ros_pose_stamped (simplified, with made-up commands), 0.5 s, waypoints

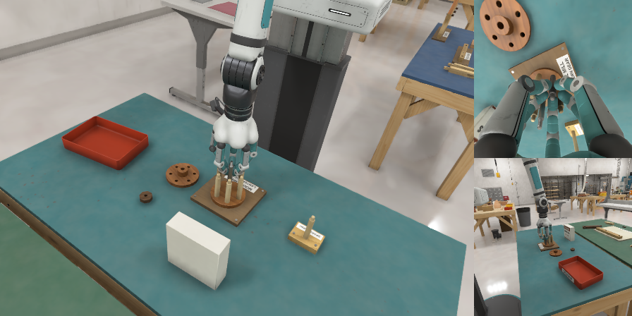R 492 45 82, 0 0 -100, -12 99 0, 17, tips 0 -17 147, 16 -5 147, 10 14 147, -10 13 147, -16 -5 147. Camera 1054 316 617, -70 -32 -63, -49 87 10
pose: {position: {x: 0.4916, y: 0.0453, z: 0.0824}, orientation: {x: 0.060, y: -0.998, z: 0.001, w: 0.001}}
gripper: {position: 0.0174}
thumb: {thumb_x: 0.0000, thumb_y: -0.0168, thumb_z: 0.1465}
index: {index_x: 0.0160, index_y: -0.0054, index_z: 0.1465}
middle: {middle_x: 0.0097, middle_y: 0.0138, middle_z: 0.1467}
ring: {ring_x: -0.0101, ring_y: 0.0131, ring_z: 0.1467}
little: {little_x: -0.0158, little_y: -0.0047, little_z: 0.1466}

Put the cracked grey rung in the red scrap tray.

pose: {position: {x: 0.4914, y: 0.0452, z: 0.0824}, orientation: {x: 0.060, y: -0.998, z: 0.001, w: 0.001}}
gripper: {position: 0.0000}
thumb: {thumb_x: 0.0000, thumb_y: -0.0082, thumb_z: 0.1427}
index: {index_x: 0.0053, index_y: -0.0014, index_z: 0.1408}
middle: {middle_x: 0.0029, middle_y: 0.0038, middle_z: 0.1409}
ring: {ring_x: -0.0027, ring_y: 0.0037, ring_z: 0.1411}
little: {little_x: -0.0048, little_y: -0.0018, little_z: 0.1410}
